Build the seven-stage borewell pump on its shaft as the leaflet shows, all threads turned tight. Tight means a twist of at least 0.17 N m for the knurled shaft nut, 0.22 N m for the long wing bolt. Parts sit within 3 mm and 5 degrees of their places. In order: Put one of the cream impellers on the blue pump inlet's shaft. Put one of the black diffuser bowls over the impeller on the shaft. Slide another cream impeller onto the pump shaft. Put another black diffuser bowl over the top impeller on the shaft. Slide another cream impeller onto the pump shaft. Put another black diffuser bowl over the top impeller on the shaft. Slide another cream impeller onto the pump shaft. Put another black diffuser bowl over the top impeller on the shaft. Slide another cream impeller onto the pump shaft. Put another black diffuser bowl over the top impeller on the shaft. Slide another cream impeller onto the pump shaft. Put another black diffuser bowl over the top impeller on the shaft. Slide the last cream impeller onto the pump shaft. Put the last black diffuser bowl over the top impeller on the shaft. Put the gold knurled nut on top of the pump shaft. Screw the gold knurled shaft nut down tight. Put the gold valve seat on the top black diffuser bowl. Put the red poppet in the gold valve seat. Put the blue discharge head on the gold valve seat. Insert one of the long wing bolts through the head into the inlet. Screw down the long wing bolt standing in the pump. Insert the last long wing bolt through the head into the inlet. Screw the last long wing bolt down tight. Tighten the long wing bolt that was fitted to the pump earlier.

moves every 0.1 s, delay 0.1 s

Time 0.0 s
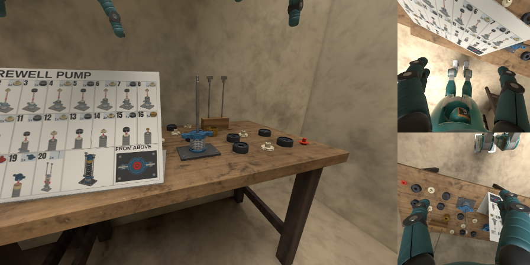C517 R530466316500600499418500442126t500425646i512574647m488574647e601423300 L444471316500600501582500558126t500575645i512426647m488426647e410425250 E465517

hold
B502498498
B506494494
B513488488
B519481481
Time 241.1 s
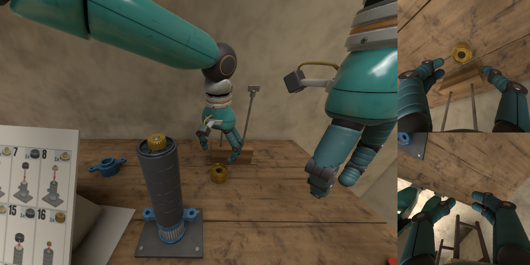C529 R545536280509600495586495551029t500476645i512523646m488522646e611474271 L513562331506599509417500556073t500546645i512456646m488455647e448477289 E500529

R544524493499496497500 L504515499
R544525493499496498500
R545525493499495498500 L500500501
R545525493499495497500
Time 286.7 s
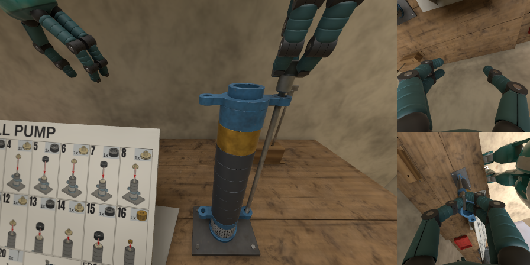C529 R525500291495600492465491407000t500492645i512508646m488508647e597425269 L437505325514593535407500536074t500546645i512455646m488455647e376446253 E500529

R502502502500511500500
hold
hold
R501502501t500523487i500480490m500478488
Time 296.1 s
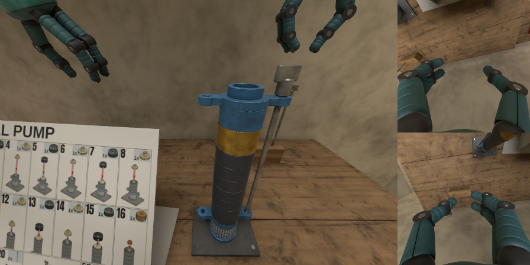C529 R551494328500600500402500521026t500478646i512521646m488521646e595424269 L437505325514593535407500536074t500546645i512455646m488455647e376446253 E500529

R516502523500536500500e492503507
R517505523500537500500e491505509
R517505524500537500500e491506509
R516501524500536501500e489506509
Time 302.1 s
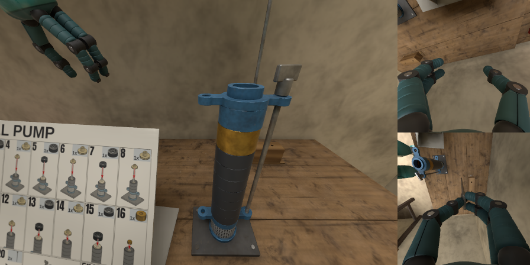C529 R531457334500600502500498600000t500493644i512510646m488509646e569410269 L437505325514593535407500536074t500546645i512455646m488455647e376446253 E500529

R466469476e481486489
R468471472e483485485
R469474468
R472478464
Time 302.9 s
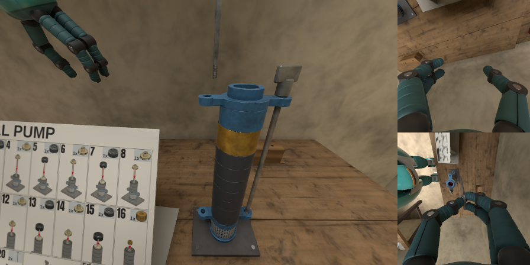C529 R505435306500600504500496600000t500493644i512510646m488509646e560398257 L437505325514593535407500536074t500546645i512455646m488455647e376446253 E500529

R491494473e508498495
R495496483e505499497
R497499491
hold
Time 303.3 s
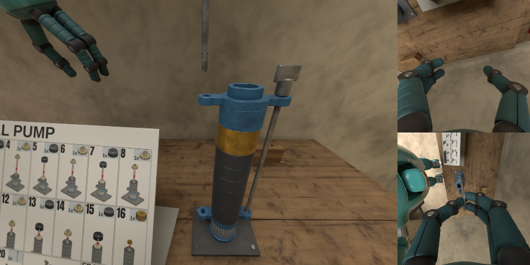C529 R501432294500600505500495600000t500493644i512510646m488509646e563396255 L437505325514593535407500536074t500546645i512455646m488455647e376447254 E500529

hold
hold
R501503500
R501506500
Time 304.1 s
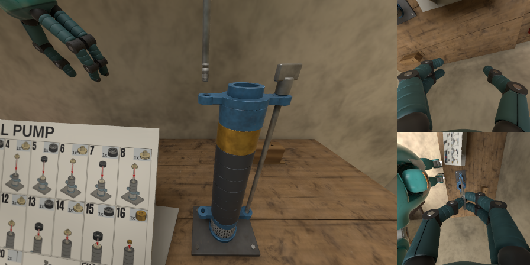C529 R501436293500600505500495600000t500493644i512510646m488509646e565397256 L437505325514593535407500536074t500546645i512455646m488455647e376446253 E500529

R500511500
R500512500
R501514500
R501519500501500501500t500528481
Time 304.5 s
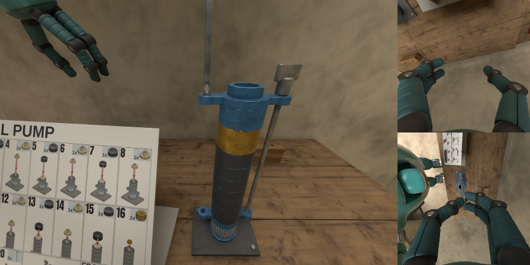C529 R501441293500600504500496600000t500493644i512510646m488509646e567398257 L437505325514593535407500536074t500546645i512455646m488455647e376446253 E500529

R501527499e512510510
R502533499e512512512
R502539500e510510509
R502544499e508509508
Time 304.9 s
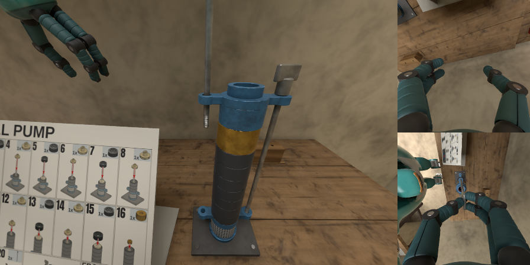C529 R502454292500600505500495600000t500493644i512510646m488509646e572402261 L437505325514593535407500536074t500546645i512455646m488455647e376446253 E500529

R501545499501500501500
R501544500
R501545500
R500545500e499511511
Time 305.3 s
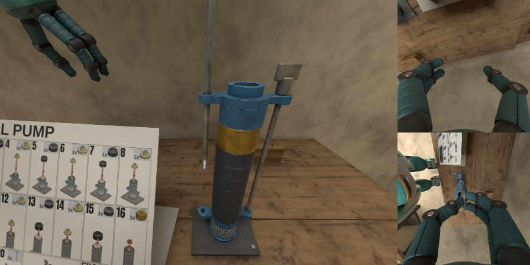C529 R503474292499600506500494600000t500493644i512510646m488509646e574407266 L437505325514593535407500536074t500546645i512455646m488455647e376446253 E500529

R500540500e496509509
R500534500
R501527500
R501520500
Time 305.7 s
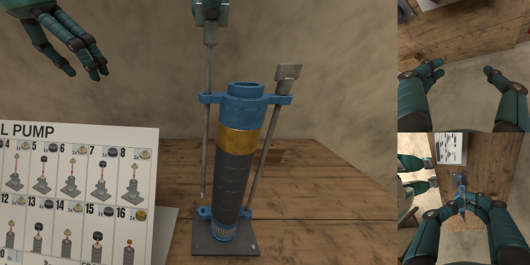C529 R503491292499600506499494600000t500493644i512510646m488509646e573412270 L437505325514593535407500536074t500546645i512455646m488455647e376446253 E500529

R501510500
hold
hold
hold
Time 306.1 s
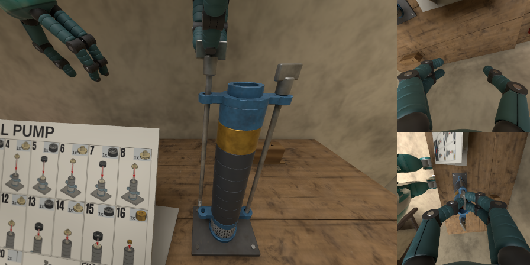C529 R503495292499600506499494600000t500493644i512510646m488509646e573413271 L437505325514593535407500536074t500546645i512455646m488455647e376446253 E500529

hold
R499503501499500498500
R498506501498500496500
R498507501
R500506500
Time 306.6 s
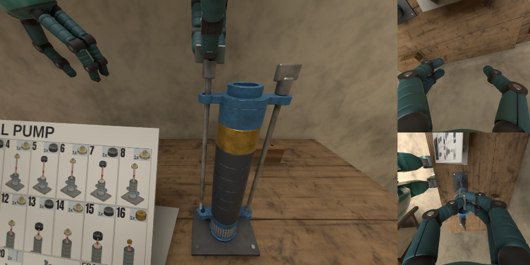C529 R503497292501600505499495600000t500493644i512510646m488509646e571413272 L437505325514593535407500536074t500546645i512455646m488455647e376446253 E500529

R501505500
R501504500500501500500
R500503498501504500500
R500502495501507500500t500527483m500474486
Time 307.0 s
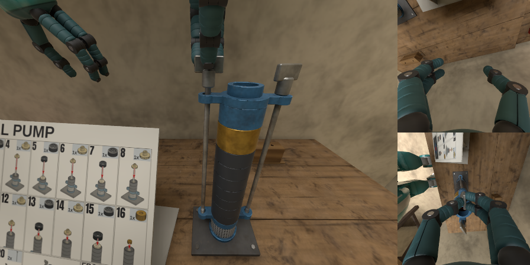C529 R503499292502600504501496600000t500493644i512510646m488510646e570414272 L437505325514593535407500536074t500546645i512455646m488455647e376446253 E500529

R499502493501511499500
R499503494501516499500e491492495
R498503498500517500500e491492495
R499503502500517500500
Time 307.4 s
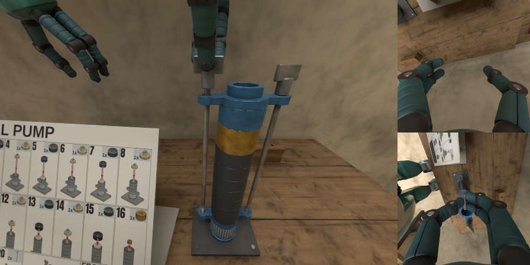C529 R502499290503600506519493598000t500493644i512509646m488510646e567411270 L437505325514593535407500536074t500546645i512455646m488455647e376446253 E500529

R501503502499518499500
R503503501499516499500
R502503499500510500500
R500504498500504500500
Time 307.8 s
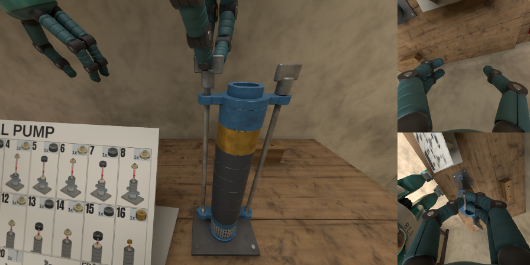C529 R502499291505600505542493591000t500493644i512509646m488510646e566409269 L437505325514593535407500536074t500546645i512455646m488455647e376446253 E500529

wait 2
Ri500474485
hold
R500503499
R500500499
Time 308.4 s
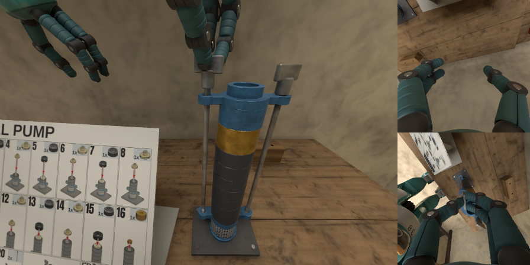C529 R502499291505600505543493590000t500493644i512509645m488510646e565409269 L437505325514593535407500536074t500546645i512455646m488455647e376446253 E500529

R501496499
R501492500
R500490500
R500493499
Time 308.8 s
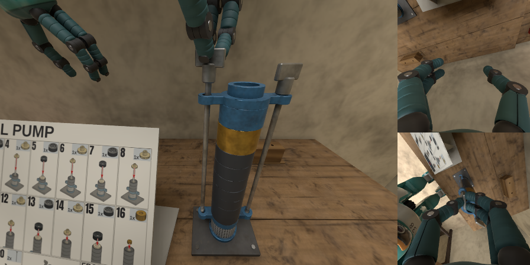C529 R502497291505600505543493590000t500493644i512509646m488509646e566409269 L437505325514593535407500536074t500546645i512455646m488455647e376446253 E500529

hold
hold
hold
R500503500
R499506500501500499500
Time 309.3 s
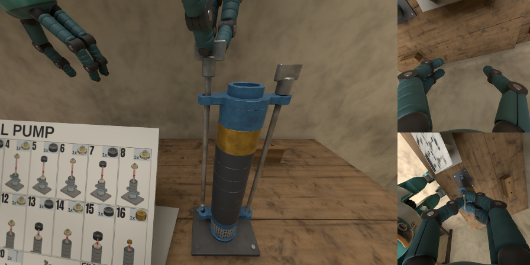C529 R502495290505600505543493590000t500493644i512509646m488509646e566408268 L437505325514593535407500536074t500546645i512455646m488455647e376446253 E500529

R499507499
R500506499
R500506500
R500505501
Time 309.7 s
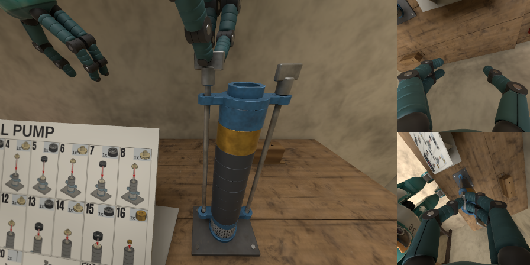C529 R502498290506600506543492590000t500493644i512509646m488509646e565409269 L437505325514593535407500536074t500546645i512455646m488455647e376446253 E500529

R500503502500503500500
R501502501499508499500t500530480i500476488
R501501503499512500500
R502501505499515500500
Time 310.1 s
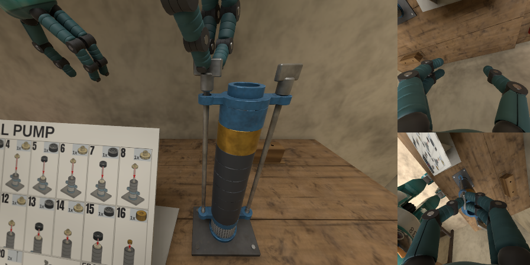C529 R502499291506600505550492586000t500493644i512509646m488510646e564410270 L437505325514593535407500536074t500546645i512455646m488455647e376446253 E500529

R503501503499517500500e496495496
R503501501500518500500
R501502500500518500500
R499502501499516500500
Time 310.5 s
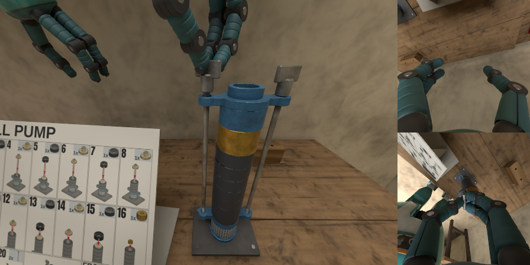C529 R502500291507600503570493571000t500493644i512509646m488509646e562408268 L437505325514593535407500536074t500546645i512455646m488455647e376447253 E500529

R500502501499510500500
R501503501
hold
hold
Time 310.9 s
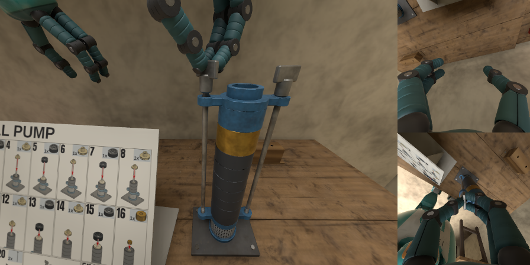C529 R502500291507600502578493562000t500493644i512509646m488509646e561408268 L437505325514593535407500536074t500546645i512455646m488455647e376447253 E500529

hold
R500502500t500516491i500487494m500487494
R499502499t500501500i500499500m500499500
Rt500499500i500501500m500501500
Rt500497500i500502500m500502500
R499501500t500496500i500503500m500503500
Rt500490500i500507500m500507500
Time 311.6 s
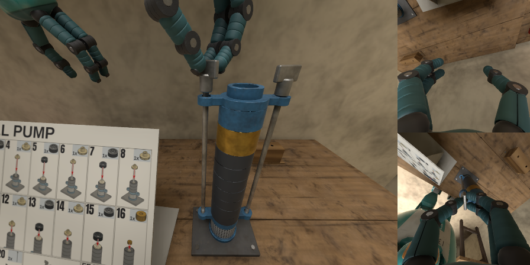C529 R502500291507600502578493562006t500490645i512513646m488513647e561408268 L437505325514593535407500536074t500546645i512455646m488455647e376446253 E500529

R500499500t500483501i500517500m500516500
R500499500500500501500i500513500m500513500
R500499500500500503500t500490500i500508500m500508500
R501500500499500503500t500496500
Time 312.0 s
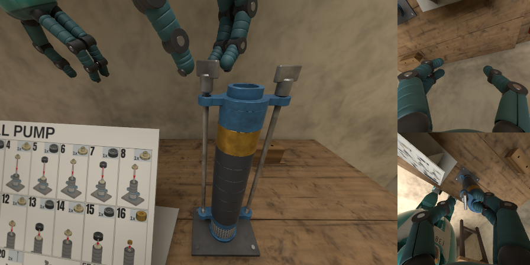C529 R501500291506600502578494562034t500475646i512526646m488526647e561408268 L437505325514593535407500536074t500546645i512455646m488455647e376446253 E500529

R501500500499500503500
R500500500499500503500
R500499500
R500499500500500502500
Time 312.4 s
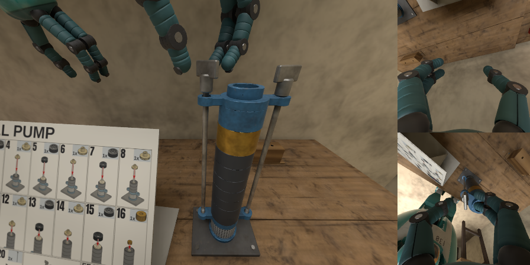C529 R501500291501600500579499562037t500472645i512527646m488527647e564408268 L437505325514593535407500536074t500546645i512455646m488455647e376446253 E500529

hold
hold
hold
R501501511
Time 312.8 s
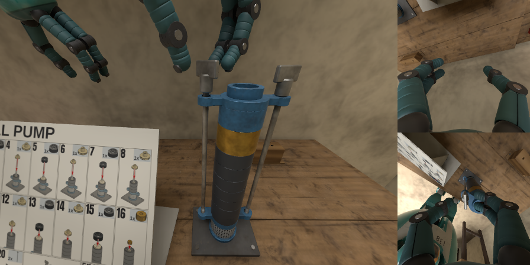C529 R501499291500600501579500562037t500472645i512527646m488527647e566408268 L437505325514593535407500536074t500546645i512455646m488455647e376446253 E500529

R503501521
R510501523499498500500
R517501519500497500500
R522500507501496500500e516500497
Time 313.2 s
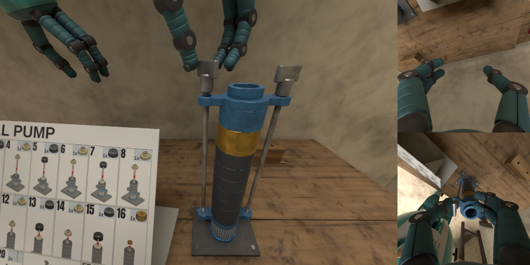C529 R505500299500600500577500564040t500470646i512527646m488527647e569412271 L437505325514593535407500536074t500546645i512455646m488455647e376446253 E500529

R522500495500496500500
R514501484500496500500t500503499
R504501476500496499500t500503499
R490500478500496499500
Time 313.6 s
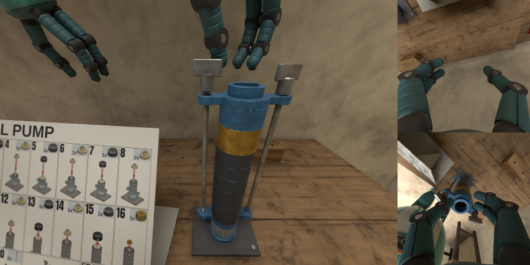C529 R511499294500600500573500568034t500475644i512527646m488527647e574410268 L437505325514593535407500536074t500546645i512455646m488455647e376446253 E500529

R478500486500496500500
R474501500499495500500t500496501
R478501514499496500500t500494502
R491500523500496500500t500494502e491508508
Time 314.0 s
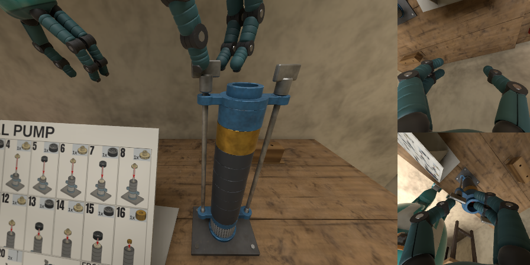C529 R503500294500600500569500573037t500472645i512527646m488527647e567411271 L437505325514593535407500536074t500546645i512455646m488455647e376446254 E500529

R505500524501496501500t500497501e501505504
R517500515501496501500e512503500 Le500497499
R523502503500497500500t500502499
R519499489500496500500t500504499
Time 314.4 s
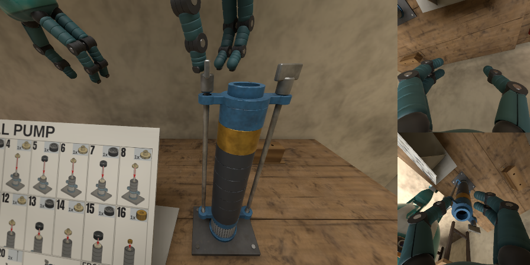C529 R508500301499600500565500576042t500467646i512527646m488527647e572413271 L437505325514593535407500536074t500546645i512455646m488455647e376446253 E500529

R511502479500496499500t500505499
R497501476500496499500
R484500479500495500500
R476500491499495500500
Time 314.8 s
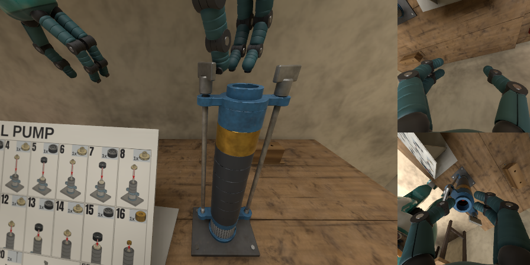C529 R509500294500600501561500579033t500477644i512527646m488527647e574412269 L437505325514593535407500536074t500546645i512455646m488455647e376446253 E500529

R474500505499496500500t500494501
R482500518500496500500t500494501
R496500524501496500500t500497501e492506506
R511500519500497501500
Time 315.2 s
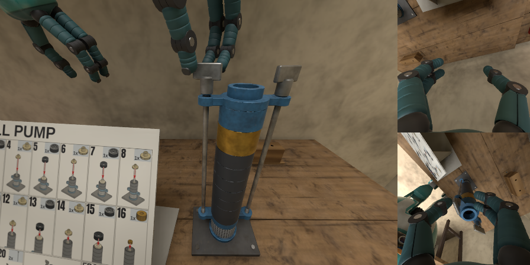C529 R502500299500600500555500584041t500468646i512527646m488527647e567414273 L437505325514593535407500536074t500546645i512455646m488455647e376446253 E500529

R520500510500497501500t500502500
R522500497501496500500t500504499
R518501485501496499500t500505499
R506501476499496499500t500504499
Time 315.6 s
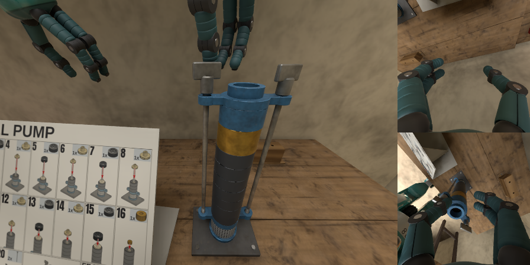C529 R509500299500600501550500586037t500473645i512527646m488527647e574414271 L437505325514593535407500536074t500546645i512455646m488455647e376446253 E500529

R492501476499495500500
R480501484500495500500
R474501496500496500500t500495501
R477500511500496500500t500493502e479504507
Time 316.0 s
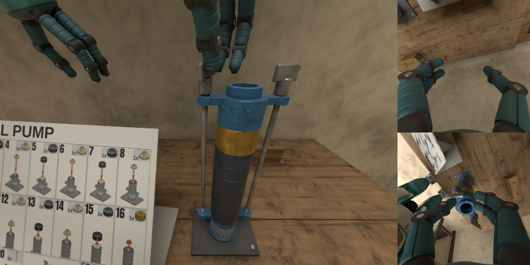C529 R503500293500600500544500590035t500475645i512527646m488527647e569414272 L437505325514593535407500536074t500546645i512455646m488455647e376446253 E500529

R487500521500496500500t500495501
R503500522500497500500
R516501517500497500500
R522500505500496500500t500503500
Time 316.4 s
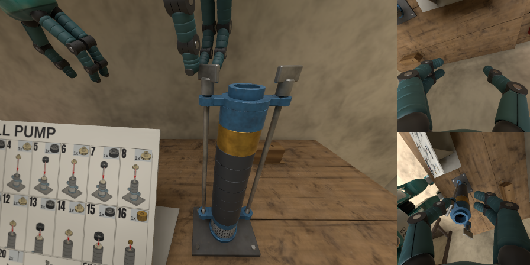C529 R502500301500600500540500592042t500467646i512527646m488527647e567416274 L437506325514593535407500536074t500546645i512455646m488455647e376446253 E500529

R521501492500496500500t500505499
R513501481500496499500t500505499
R501501474500495500500e502490492
R487500479500495500500e489491496
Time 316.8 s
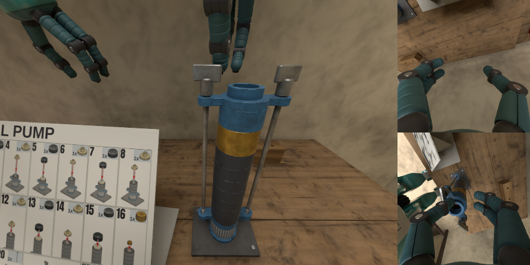C529 R508500296500600500534500594034t500476644i512527646m488527647e574415272 L437505325514593535407500536074t500546645i512455646m488455647e376446253 E500529

R476501488500496500500t500496501e480498503
R474500503500496500500t500495502e479505508
R479499513500496500500t500495502
R490500505t500498501
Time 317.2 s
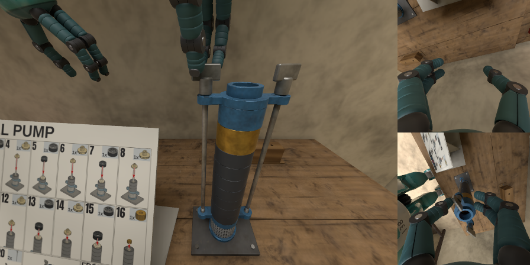C529 R500500296500600500528500596040t500470646i512527646m488527647e566415274 L437505325514593535407500536074t500546645i512455646m488455647e376446253 E500529

R500500491
R507500486t500501499
R510500487t500502499
R506501493
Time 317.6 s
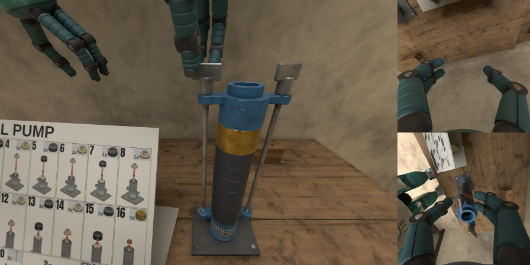C529 R501500292500600500527500596039t500471646i512527646m488527647e569414273 L437505325514593535407500536074t500546645i512455646m488455647e376446253 E500529

hold
hold
R500500499
Rt500504500i500496500m500495500
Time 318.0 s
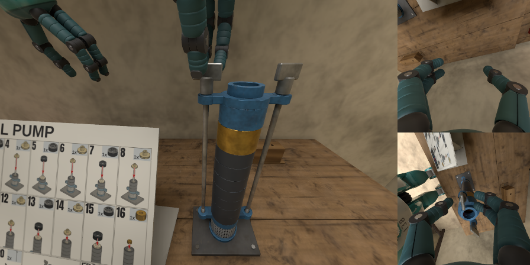C529 R502500291500600500527500596038t500472646i512527646m488527647e569414273 L437505325514593535407500536074t500546645i512455646m488455647e376446253 E500529

R500499500500501500500t500505500i500495500
Rt500505500m500495500
R500499500500497500500t500505500i500495500m500495500
R499500499500492500500t500505500i500495500m500495500
